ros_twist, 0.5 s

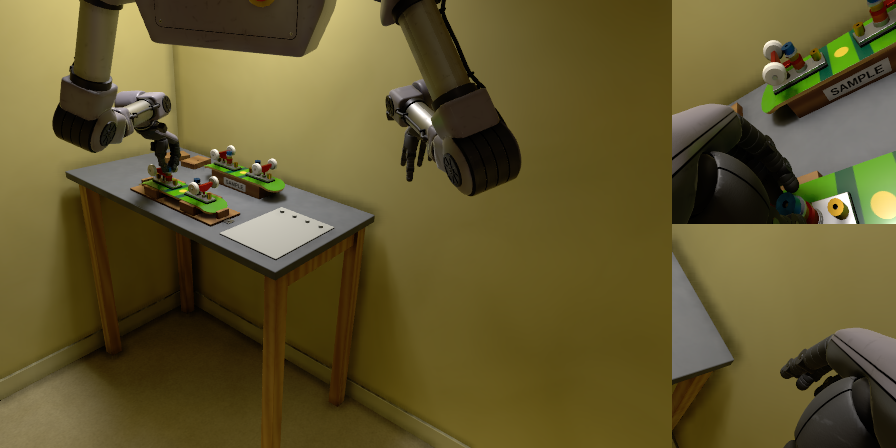R 306 -329 1006, 0 0 -100, 100 0 0, 96, tips 15 -12 123, 26 105 124, 5 106 125, -16 106 122, -40 102 103. L 474 364 876, 0 0 -100, -97 23 0, 16, tips 14 -32 124, 22 -64 125, 5 -62 126, -12 -41 56, -27 -38 52. Base. Camera -785 -226 1348, 90 5 -43, 10 -99 8

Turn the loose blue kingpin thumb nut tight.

right_twist: {linear: {x: 0.000, y: 0.000, z: 0.000}, angular: {x: 0.00, y: 0.00, z: 0.00}}
right_gripper: {position: 0.096}
right_thumb: {thumb_x: 0.000, thumb_y: 0.000, thumb_z: 0.000}
right_index: {index_x: 0.000, index_y: 0.000, index_z: 0.000}
right_middle: {middle_x: 0.000, middle_y: 0.000, middle_z: 0.000}
right_ring: {ring_x: 0.000, ring_y: 0.000, ring_z: 0.000}
right_little: {little_x: 0.000, little_y: 0.000, little_z: 0.000}
left_twist: {linear: {x: 0.003, y: 0.002, z: 0.001}, angular: {x: 0.00, y: 0.00, z: 2.10}}
left_gripper: {position: 0.019}
left_thumb: {thumb_x: 0.000, thumb_y: 0.003, thumb_z: 0.000}
left_index: {index_x: 0.000, index_y: 0.000, index_z: 0.000}
left_middle: {middle_x: 0.000, middle_y: -0.004, middle_z: -0.001}
left_ring: {ring_x: 0.000, ring_y: 0.004, ring_z: 0.012}
left_little: {little_x: 0.000, little_y: 0.003, little_z: 0.010}
cmd_vel: {linear: {x: 0.000, y: 0.000}, angular: {z: 0.000}}
